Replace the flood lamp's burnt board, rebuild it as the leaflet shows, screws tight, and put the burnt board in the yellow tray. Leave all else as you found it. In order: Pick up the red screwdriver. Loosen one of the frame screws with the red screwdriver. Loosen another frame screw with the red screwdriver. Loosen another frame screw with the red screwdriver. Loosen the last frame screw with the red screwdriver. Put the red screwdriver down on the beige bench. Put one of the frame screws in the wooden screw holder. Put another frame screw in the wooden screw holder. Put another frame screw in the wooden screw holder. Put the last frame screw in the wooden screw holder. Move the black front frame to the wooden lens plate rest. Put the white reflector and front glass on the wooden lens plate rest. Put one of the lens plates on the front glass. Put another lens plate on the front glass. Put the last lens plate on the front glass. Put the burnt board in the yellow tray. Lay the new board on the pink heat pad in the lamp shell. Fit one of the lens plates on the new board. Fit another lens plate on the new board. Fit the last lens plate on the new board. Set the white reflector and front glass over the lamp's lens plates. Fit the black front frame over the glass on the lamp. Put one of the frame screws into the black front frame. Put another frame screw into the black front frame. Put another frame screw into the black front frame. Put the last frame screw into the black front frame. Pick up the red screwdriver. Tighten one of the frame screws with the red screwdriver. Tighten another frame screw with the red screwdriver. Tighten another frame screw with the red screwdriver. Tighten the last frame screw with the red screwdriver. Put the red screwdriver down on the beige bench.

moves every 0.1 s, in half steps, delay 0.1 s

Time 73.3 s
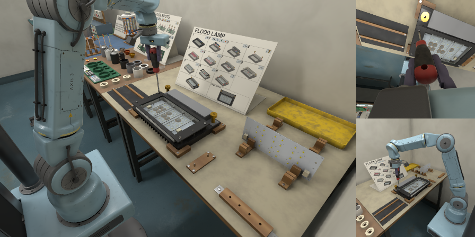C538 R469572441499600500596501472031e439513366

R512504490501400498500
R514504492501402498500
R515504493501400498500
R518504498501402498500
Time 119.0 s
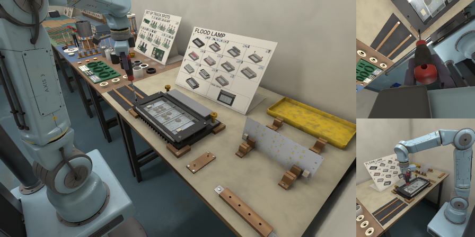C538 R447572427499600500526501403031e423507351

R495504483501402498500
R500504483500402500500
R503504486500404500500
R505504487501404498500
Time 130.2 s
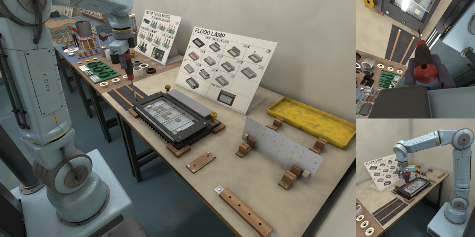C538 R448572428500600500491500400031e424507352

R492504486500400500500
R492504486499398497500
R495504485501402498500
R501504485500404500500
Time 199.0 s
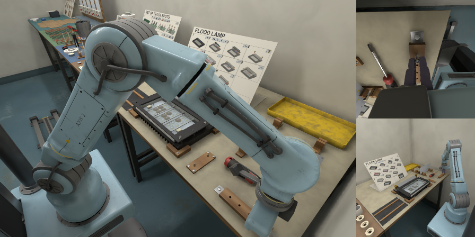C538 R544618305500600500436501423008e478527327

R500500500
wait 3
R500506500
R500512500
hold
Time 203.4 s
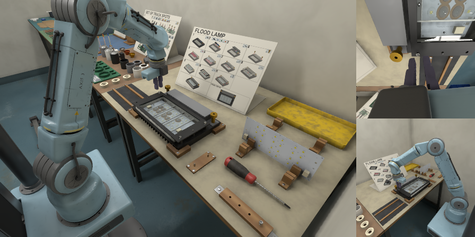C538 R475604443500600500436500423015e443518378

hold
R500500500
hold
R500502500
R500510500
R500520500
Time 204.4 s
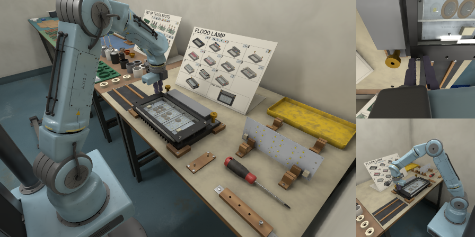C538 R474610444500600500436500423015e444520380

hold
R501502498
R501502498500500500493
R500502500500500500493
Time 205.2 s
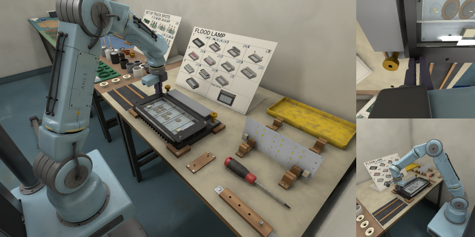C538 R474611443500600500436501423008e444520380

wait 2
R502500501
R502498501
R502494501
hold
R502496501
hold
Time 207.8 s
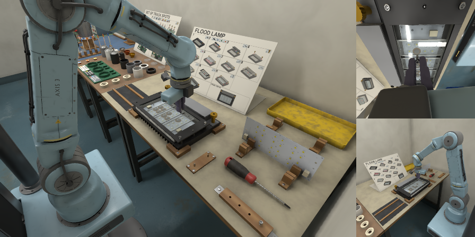C538 R500601392500600501437501423008e441510353

R552504393
R553506392
R553508392
R551508395498500499500
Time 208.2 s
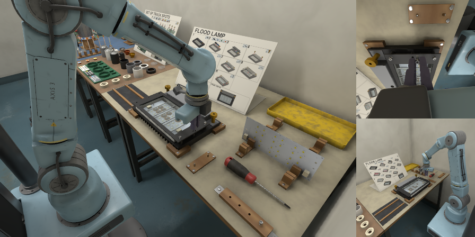C538 R511603368500600501437501423008e444510348

R552510393
R550510393
R550510393
R552512393
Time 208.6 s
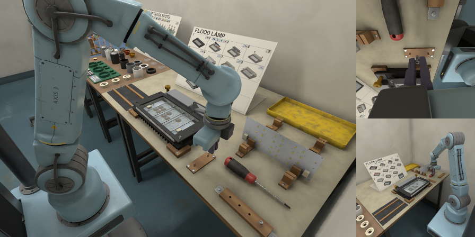C538 R523605345500600500437500423008e453513343

R551514397e552522462
R549518396
R543520405
R535522428
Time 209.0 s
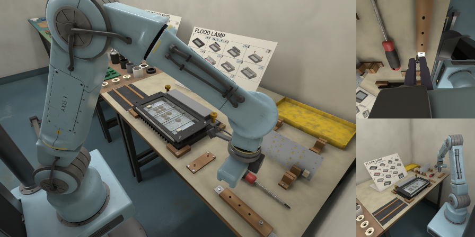C538 R534608322500600500437500423008e464517336

R524522453
R513522477
R505524493
R500516500
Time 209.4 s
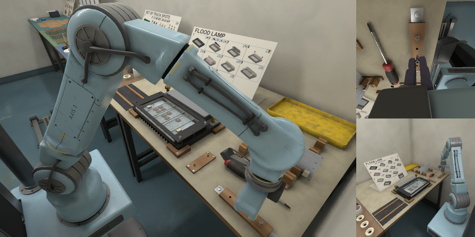C538 R540612311500600500437500423008e472522331

hold
hold
R500500500
R500502500
R500510500
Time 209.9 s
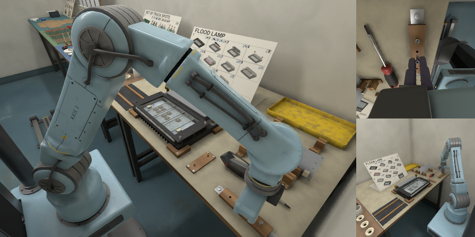C538 R540615310501600500436500423008e472523331

R501518498
R501520498
R500516500
hold
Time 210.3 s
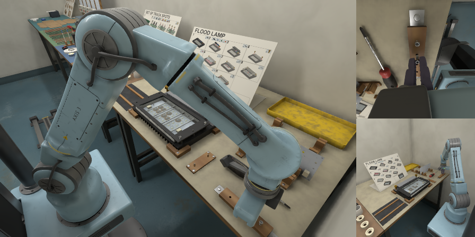C538 R540618310500600500436500423008e474524330

R500502500
hold
hold
R500506500
R500512500
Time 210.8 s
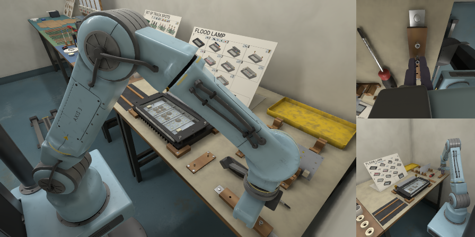C538 R540619310501600500436500423008e474524330

hold
R500502500500500500510
R500500500500500500507
hold
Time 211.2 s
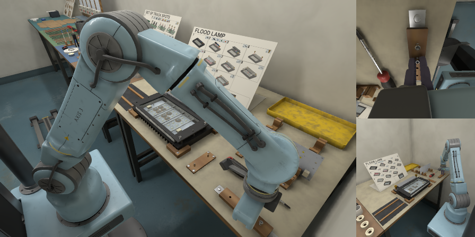C538 R540620310501600500436500423011e475524330

hold
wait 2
R501492503
R499482508
R494474528
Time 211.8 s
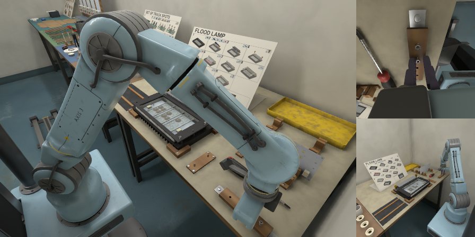C538 R540620311500600500436500423015e475524330

R488468549
R482466579
R475466597
R473468607
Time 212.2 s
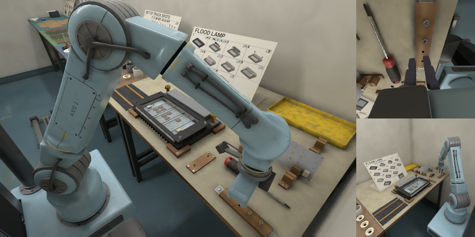C538 R537613321501600500436500423015e469520336

R473472607
R473476614
R472478611
R471480613
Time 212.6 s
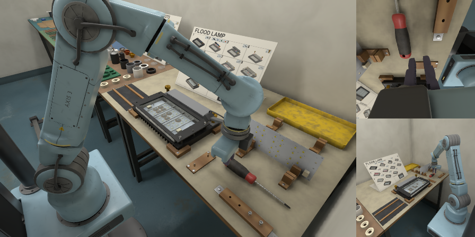C538 R531607345501600500436500423015e460516344

R472482611
R471486613
R473492609
R476498594
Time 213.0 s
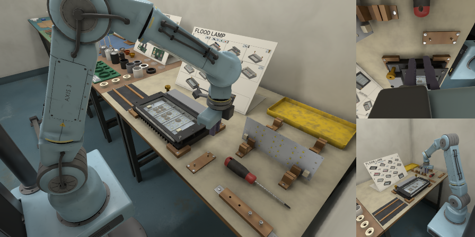C538 R524603370500600500436500423015e455514352

R482506572
R489514543
R494518521
hold
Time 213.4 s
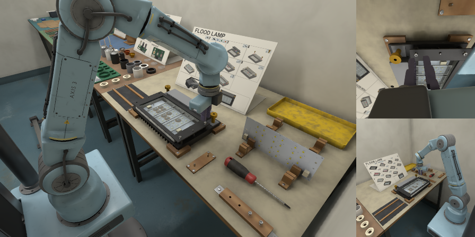C538 R520604386500600500436500423015e454515358

hold
R501500498
hold
R502502501
R501510503
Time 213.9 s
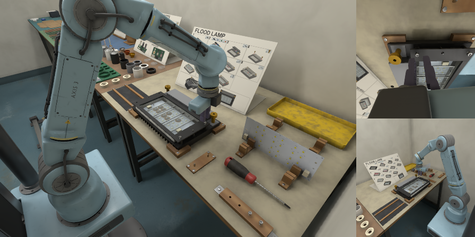C538 R520605387500600500436500423015e455516358

R500520504
R500524504
R500520500
R499516497
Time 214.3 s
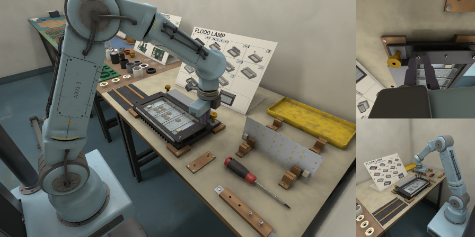C538 R520609387500600500436500423015e456517359

R499510497
R500506500
hold
hold
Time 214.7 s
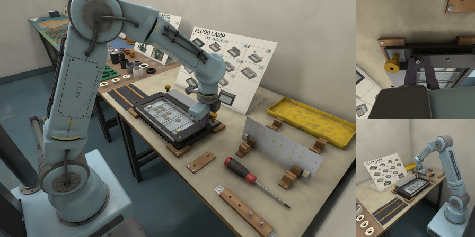C538 R520611387500600500436500423015e457517360

R500502500500500500485
hold
hold
hold
hold
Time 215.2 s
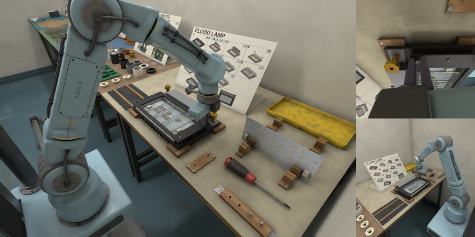C538 R520611387500600500436500423008e457517360

hold
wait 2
R499496502
R499492502
hold
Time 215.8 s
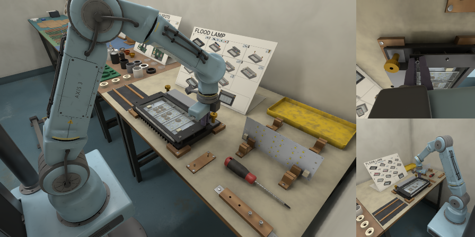C538 R520611387500600500436500423008e457517360

hold
hold
R500488500
R501476498
R502470494
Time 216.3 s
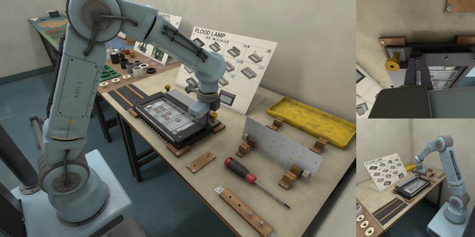C538 R520609387500600500436500423008e456517359

R504472484
R508478460
R513484435
R518492411
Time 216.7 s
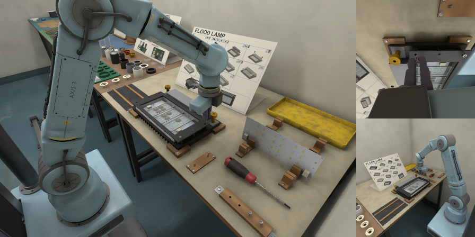C538 R521603383500600500436500423008e454515356

R520498399
R523502391
R522504393
R523508391
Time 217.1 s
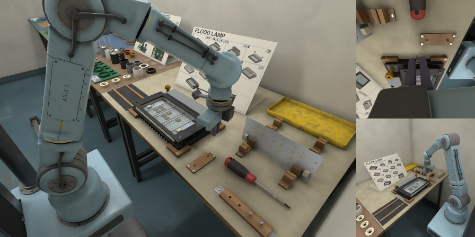C538 R525603362500600500437500423008e455514349

R522510393
R522514395
R519516396e529510462
R519520401e532514460
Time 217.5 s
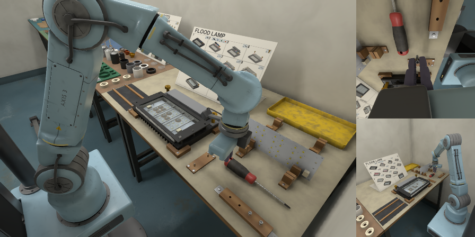C538 R530605338500600500437500423008e459515342

R519524409
R513526435
R509526459
R505526481
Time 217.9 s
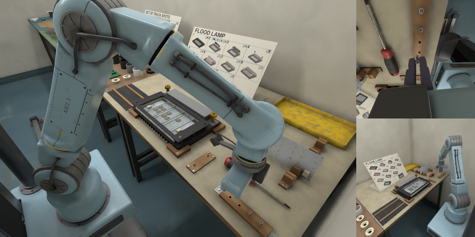C538 R534610319500600500437500423008e466518335

R500524494
R498514499
hold
hold
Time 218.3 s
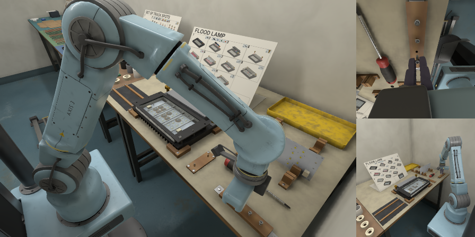C538 R535615316501600500436500423008e469520334

hold
R502510501
R502520501
R500522500
R500516500
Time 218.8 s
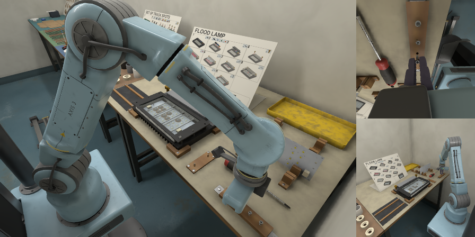C538 R535617316500600500436500423008e470521334

hold
R500502500
hold
hold
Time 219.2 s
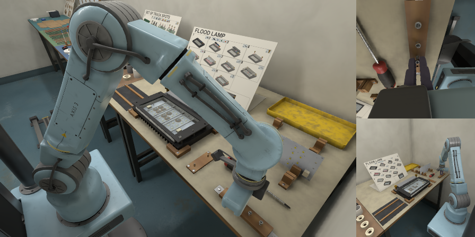C538 R535619316500600500436500423008e471521334

R500504500
R500510500
hold
R500504500500500500510
R500500500500500500507
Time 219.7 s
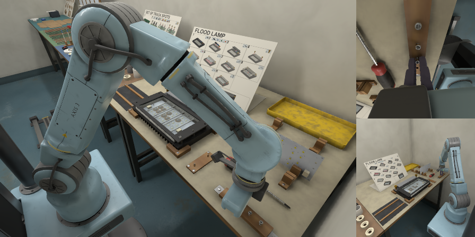C538 R535620316500600500436500423008e472522334

hold
R500500500
hold
hold
hold
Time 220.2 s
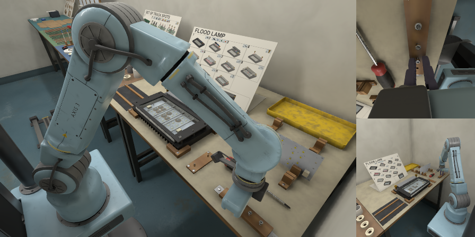C538 R535620316500600500436500423015e472522334

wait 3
R501492503
R499482508
R487472523
R473466539
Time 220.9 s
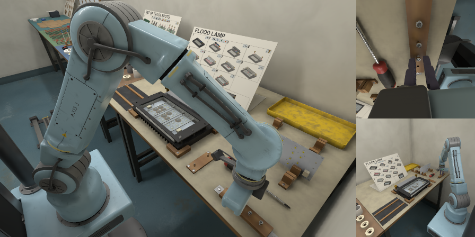C538 R535619317500600500436500423015e471521334

R456462563
R442462581
R438466588
R436468592
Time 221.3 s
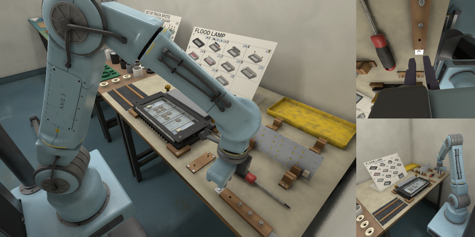C538 R526611330501600500436500423015e459515339

R433472595
R434476593
R435482595
R436486594
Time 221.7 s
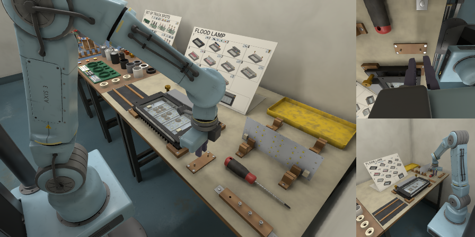C538 R511604350501600500436500423015e443509343

R443494579
R457504559
R476514536
R490516516
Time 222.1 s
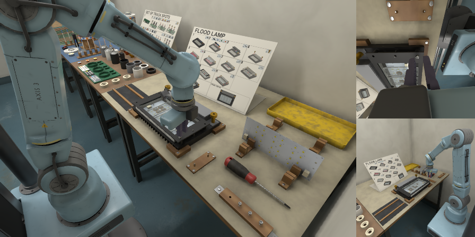C538 R499603367501600500436500423015e435508344

R496512505
hold
hold
hold
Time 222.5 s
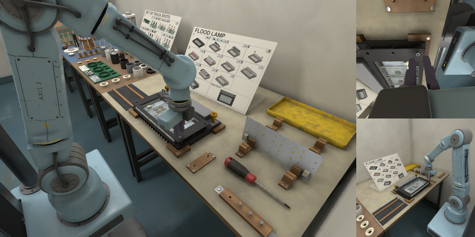C538 R497606369500600500437500423015e436508345

R500510500
R500520500
R499524497
R499520497
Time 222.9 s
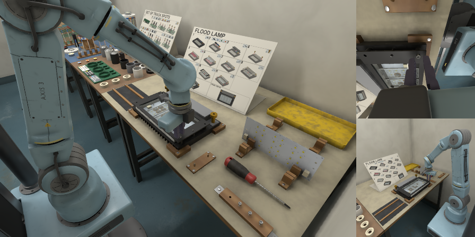C538 R498608369500600500437500423015e437508346

R498514499
R498510499
hold
R500502500
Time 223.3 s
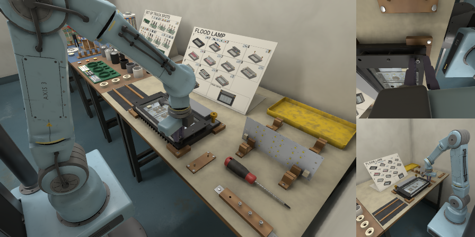C538 R497611369500600500436500423015e439509347

R500502500500500500485
hold
hold
hold
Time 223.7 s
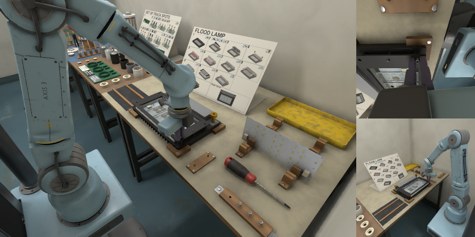C538 R497611369500600500436500423009e439509347

hold
hold
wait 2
R500496500
R500494500
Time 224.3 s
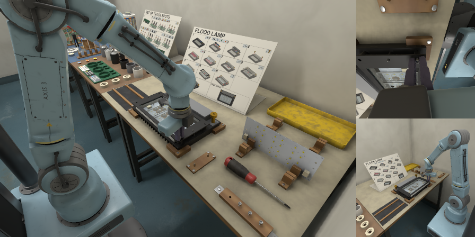C538 R497611369500600500436500423008e439509347

R500494500
hold
hold
hold
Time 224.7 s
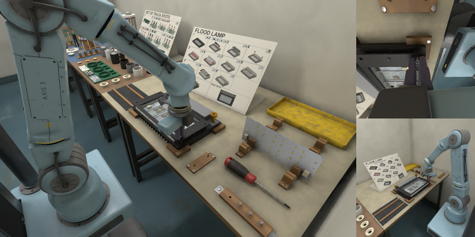C538 R497610369500600500437500423008e438508346

R500486500
R501472498
R505468491
R514474480
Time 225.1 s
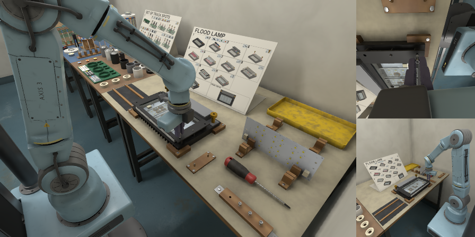C538 R497606369500600500437500423008e436508345

R532480454
R550486429
R562496412
R567504405
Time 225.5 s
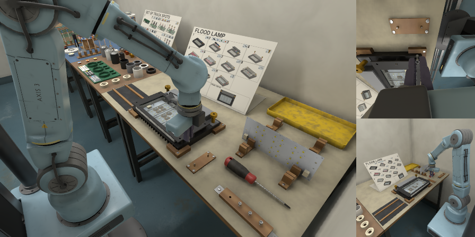C538 R506602357500600500437500423008e437508343

R568512401
R566516403
R566522403
R563526410e569526474
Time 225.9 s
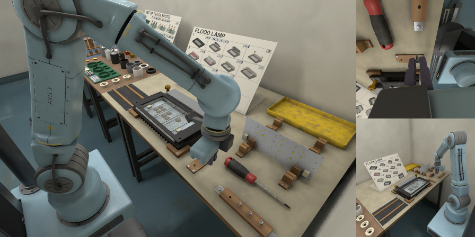C538 R521605336500600500437500423008e450511342

R549530431
R532532454
R516532480
R505528493
